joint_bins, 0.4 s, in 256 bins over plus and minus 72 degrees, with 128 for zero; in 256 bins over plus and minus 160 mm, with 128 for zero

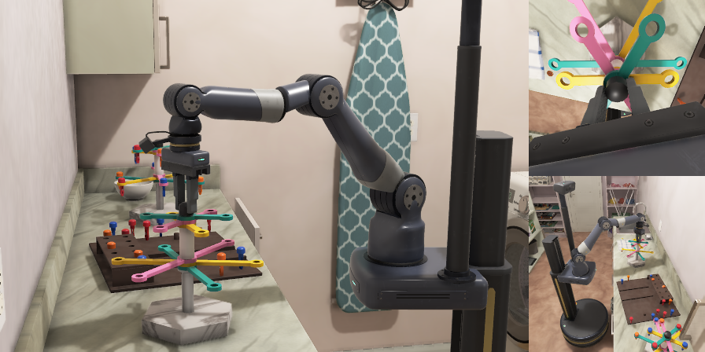R joints -31 49 35 0 96 168, 568 312 273, 0 0 -100, 68 -73 0, 31. Torso joints 594. Base. Camera 400 1821 633, 0 -98 -19, -100 0 0

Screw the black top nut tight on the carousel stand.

128 128 128 129 128 128 106 128 128 128 128
